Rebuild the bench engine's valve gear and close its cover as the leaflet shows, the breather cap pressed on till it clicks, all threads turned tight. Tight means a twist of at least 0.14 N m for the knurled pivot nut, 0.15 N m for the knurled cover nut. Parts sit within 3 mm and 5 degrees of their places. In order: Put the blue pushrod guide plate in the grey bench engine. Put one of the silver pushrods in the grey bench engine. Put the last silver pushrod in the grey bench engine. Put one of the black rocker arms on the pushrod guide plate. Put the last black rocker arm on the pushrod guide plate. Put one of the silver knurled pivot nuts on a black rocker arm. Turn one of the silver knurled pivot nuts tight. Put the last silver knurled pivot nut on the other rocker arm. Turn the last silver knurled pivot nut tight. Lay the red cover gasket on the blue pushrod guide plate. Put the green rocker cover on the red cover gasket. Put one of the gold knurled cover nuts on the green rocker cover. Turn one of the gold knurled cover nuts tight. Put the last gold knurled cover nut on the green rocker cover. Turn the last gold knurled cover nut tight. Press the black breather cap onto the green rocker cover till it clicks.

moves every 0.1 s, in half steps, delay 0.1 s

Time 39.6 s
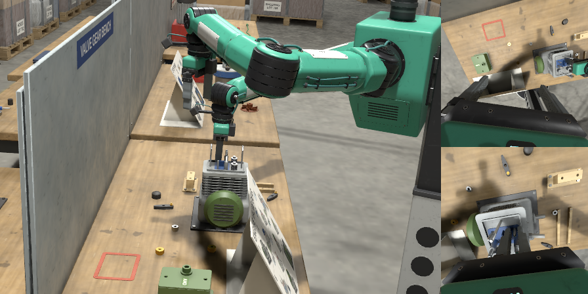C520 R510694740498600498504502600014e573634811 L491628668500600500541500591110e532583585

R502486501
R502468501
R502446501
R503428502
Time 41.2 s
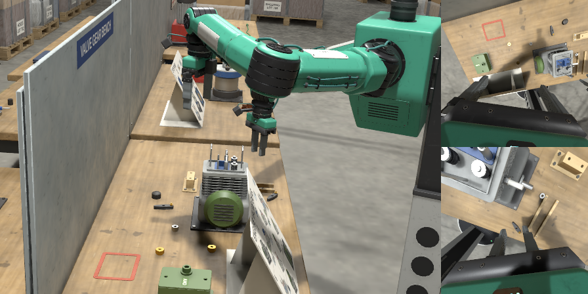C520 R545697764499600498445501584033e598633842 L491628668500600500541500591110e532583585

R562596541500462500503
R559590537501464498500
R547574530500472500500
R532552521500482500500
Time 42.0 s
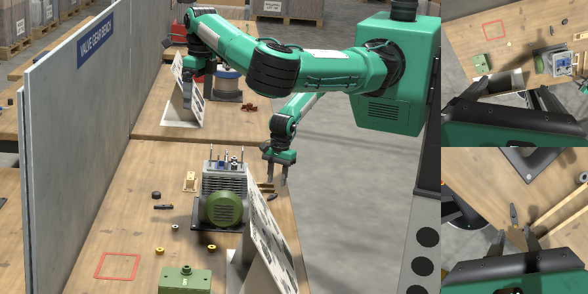C520 R563727776500600498418501557040e614640848 L491628668500600500541500591110e532583585

hold
R493512489
R484528479
R486536480
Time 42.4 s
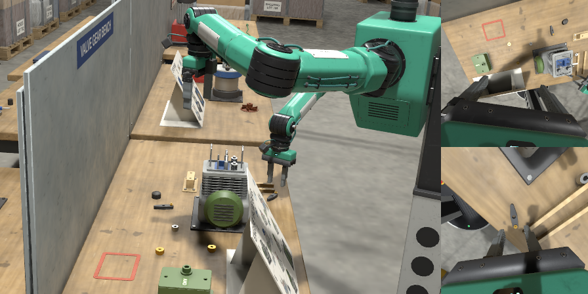C520 R563728775500600498417501556040e613641847 L491628668500600500541500591110e532583585

R491538488
R497536494
R501532498
R503518499
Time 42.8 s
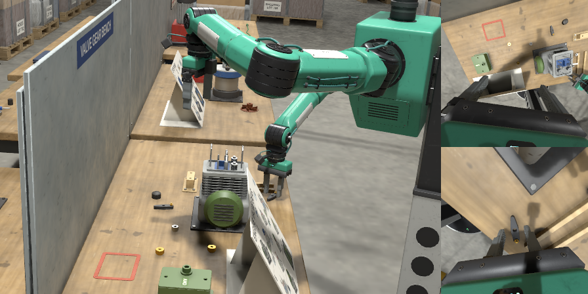C520 R560736771501600498418502557040e610646842 L491628668500600500541500591110e532583585

hold
hold
R502498501500502500460
hold
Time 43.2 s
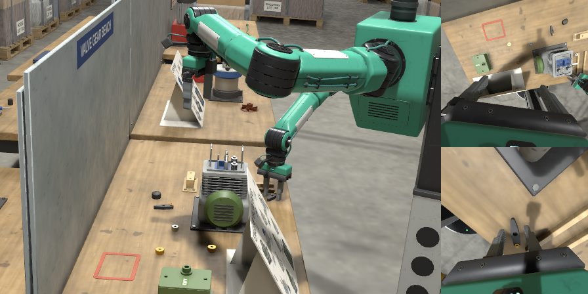C520 R560739771501600498418501557040e610647841 L491628668500600500541500591110e532583585

hold
hold
R503496502
R502478501
R500454500500498500500
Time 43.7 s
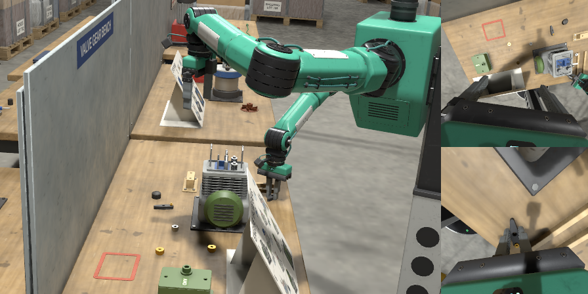C520 R560739771501600498418502557017e610647842 L491628668500600500541500591110e532583585

R492430490500486500500
R478412478500474500500
R464400463500458500500
R456394453501444498500e425440482
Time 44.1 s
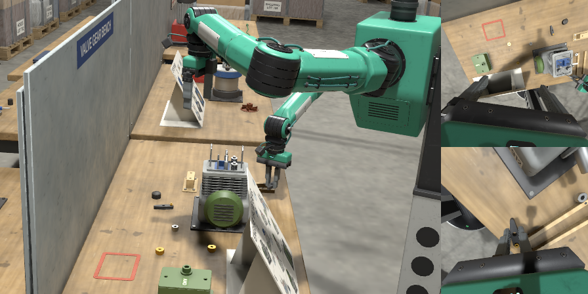C520 R557725769500600498412501548017e607641844 L491628668500600500541500591110e532583585

R451392448501438498500e421434477
R450390447500438500500
R450390447500438500500
R450390450500438500500
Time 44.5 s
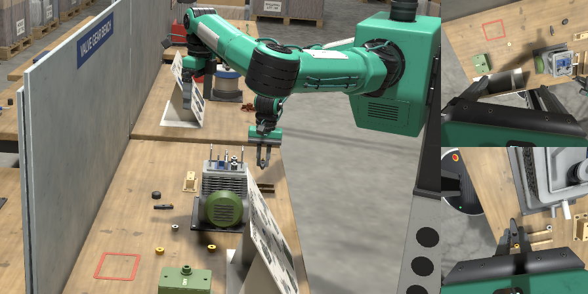C520 R547701758501600499400501505017e591627839 L491628668500600500541500591110e532583585

R450390450499438497500
R450390450499440497500
R450390450500438500500
R451392448499438502500
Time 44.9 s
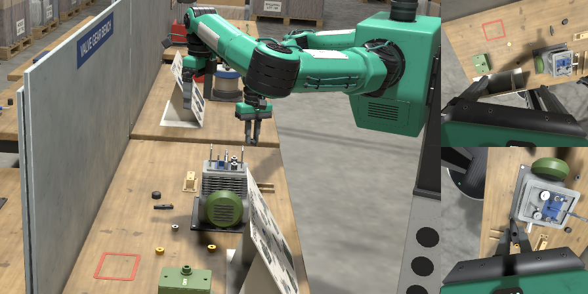C520 R535677747502600499409502458017e577613829 L491628668500600500541500591110e532583585

R450394447500438500500
R448404446500436500500
R446460445498434499500
R449526449498432499500
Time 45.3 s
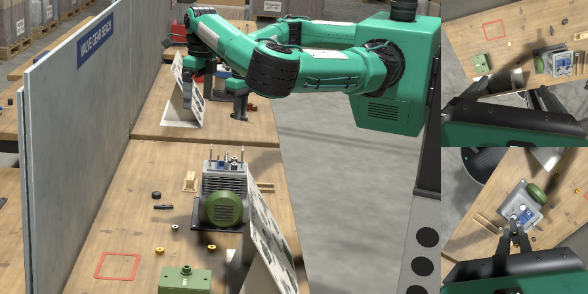C520 R524654735502600499440501420017e567599817 L491628668500600500541500591110e532583585

R469578470500434500500
R492600493499442502500
R505586503499458502500
R506556506499474502500
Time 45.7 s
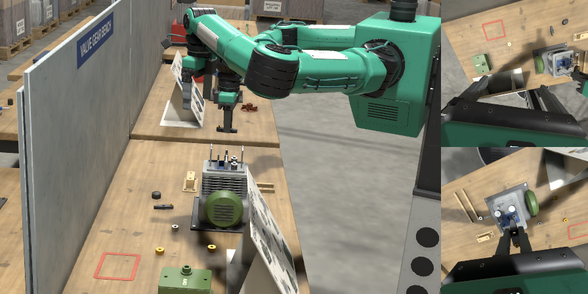C520 R516668727503600500485500401017e563605807 L491628668500600500541500591110e532583585

R503528502499486502500
R503508499500496500500
hold
R503498502
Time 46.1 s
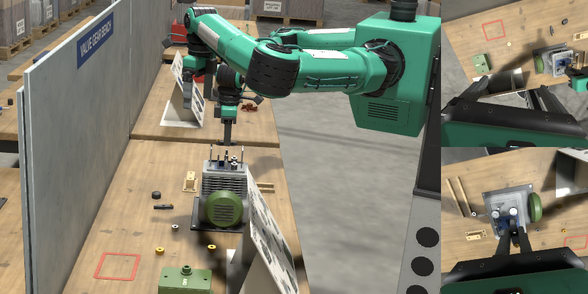C520 R516675727503600499497499400017e563609807 L491628668500600500541500591110e532583585

hold
hold
hold
R505498503
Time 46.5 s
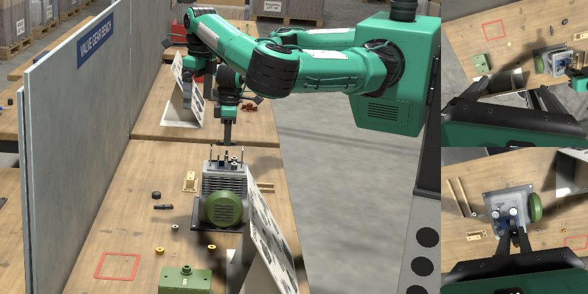C520 R516676728503600499497499400017e563609807 L491628668500600500541500591110e532583585

hold
hold
hold
R503512499
R504528498501502503500
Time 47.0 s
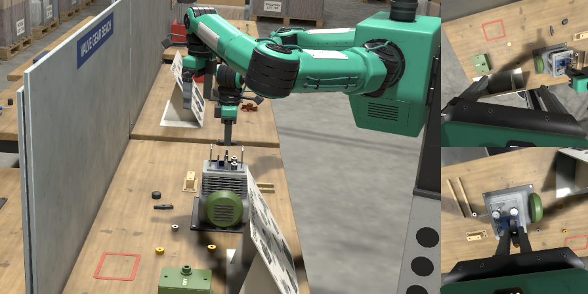C520 R516676728503600499497499400017e563609807 L491628668500600500541500591110e532583585

R505532499
R505530499
R504524500
R503518502
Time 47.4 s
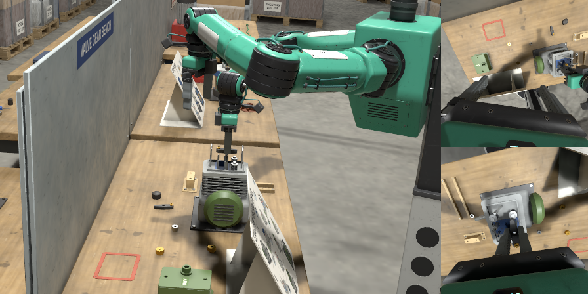C520 R517683727502600500496500400017e563613806 L491628668500600500541500591110e532583585

R502516501
R503518499
R504516500
R503512502
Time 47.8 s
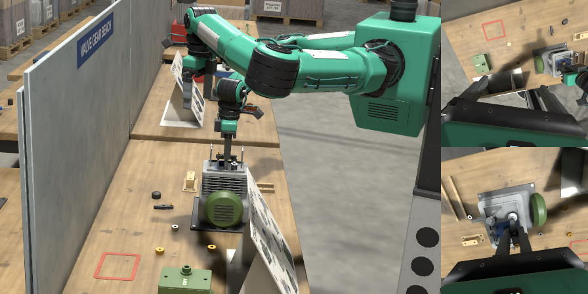C520 R517687727502600500496500400017e564615806 L491628668500600500541500591110e532583585

hold
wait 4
R503498499
hold
R503498499
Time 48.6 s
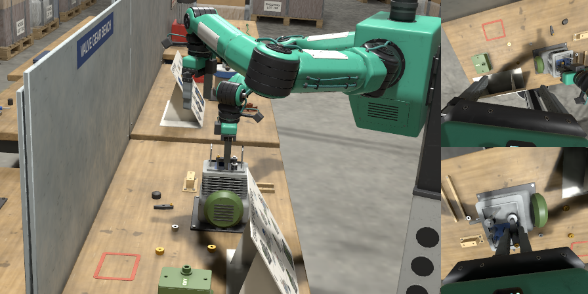C520 R517689727502600500496500400017e564616806 L491628668500600500541500591110e532583585

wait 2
R503498499499500502511
hold
R502498501500500500500
hold
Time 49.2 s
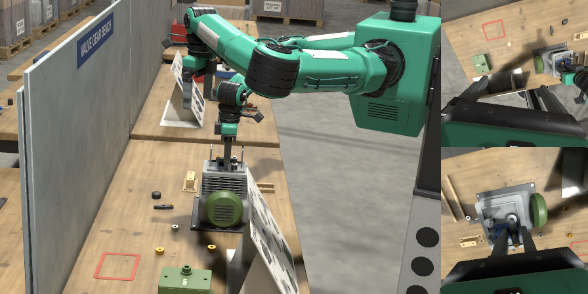C520 R517689727501600499496499400028e564616806 L491628668500600500541500591110e532583585

R503486502
R504466500
R508448507 L502498513500492500497
R512434519 L495498532500476500500
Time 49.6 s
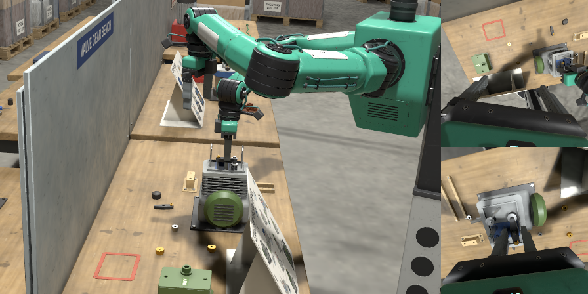C520 R517686727502600500496500400028e564614806 L491628668500600500541500591110e532583585

R526432543 L489498558500454500494
R544444575 L482498587500432500500
R557454596498502499500 L479508599500418500494e444480581
R562456604498502499500 L481524596500412500500e450482582
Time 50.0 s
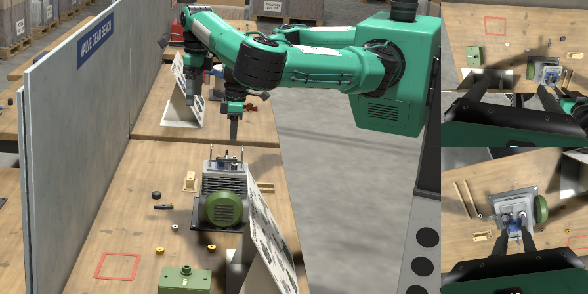C520 R522672736501600500496500400028e568607817 L487628680500600500508500600101e524580595

R562458604 L483548580500412500493
R565464603 L486570564502412501500
R565472603 L489588551502410501494
R566484606500502500500 L490596550502410501500e472530551
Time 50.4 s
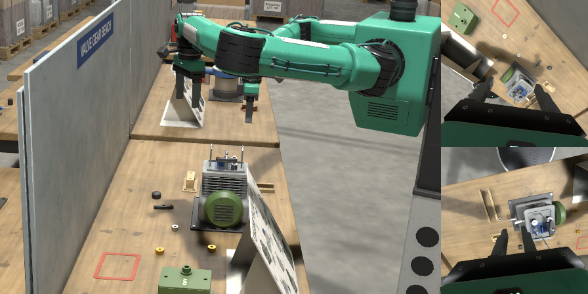C520 R535664759501600499495499400028e583601839 L483639698500600499444501583088e514579611

R567494611 L490600550502410501494e473530558
R568498614 L490602550502410501500e475534559
R567500611 L490602550502410501493
R566500608 L489602547502410501500
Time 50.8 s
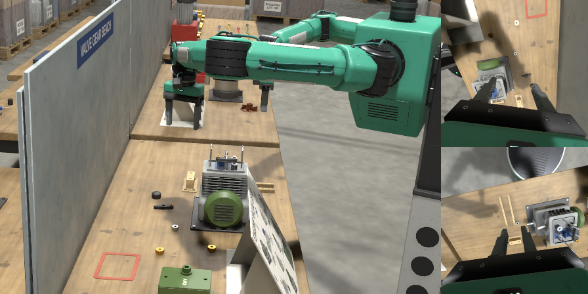C520 R549661783500600499494499400028e607599857 L480661709500600499404500528076e508586623

R566500608499502497500 L489604547502410501494
R565498607 L489602547502410501500
R564498605 L489602547502410501494
R561500598 L489602547502410501500
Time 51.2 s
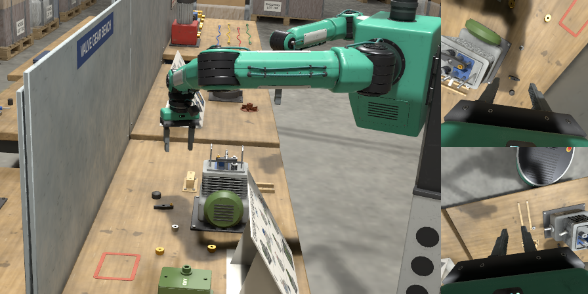C520 R563662808501600498494498400028e635598867 L477684720500600499408500460063e504597637

R550500580 L487602546502410501493e500562572
R534498557 L488602544501410498500e505562575
R519498532 L486600543500412500494
R508498510 L486598543502414501500
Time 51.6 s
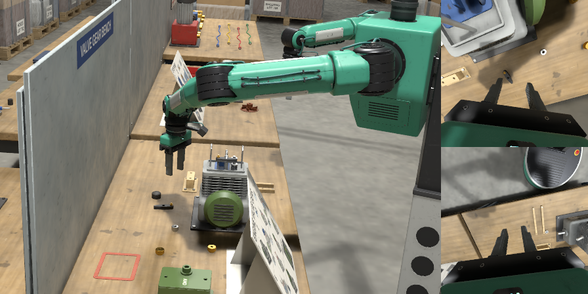C520 R573662826500600498494498400028e656598869 L474706731501600500455500411050e504611653

L489584535502426501500
L493560524502448501500
L497532512501470503500
L499512502499486502500
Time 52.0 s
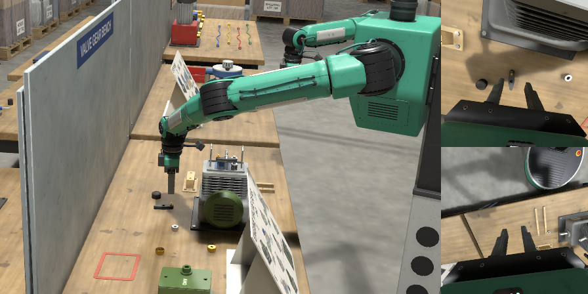C520 R574662828501600498494498400028e658598869 L472725740501600500507500400044e507623667

L499500497500496500497
hold
R499498497500502500500
hold
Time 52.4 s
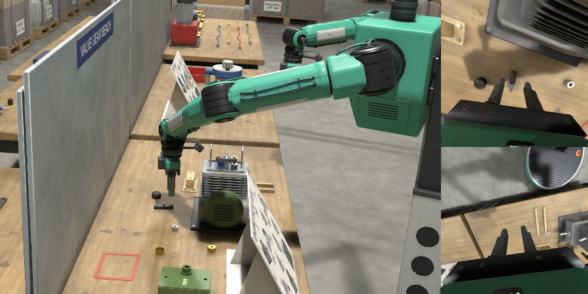C520 R574662828501600498494498400028e657598869 L472726741500600500513500401041e508625668

hold
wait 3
R500498496
R500498493
hold
